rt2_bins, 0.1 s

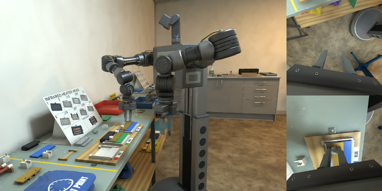R 397 -55 56, 0 -1 -100, -84 55 0, 21. L 412 438 147, -1 0 -100, -93 -37 1, 44. Base. Camera 869 1148 461, -43 -88 -18, -90 44 -2

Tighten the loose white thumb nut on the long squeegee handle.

0 128 127 128 128 128 115 237 128 128 128 128 128 128 153 128 128 128
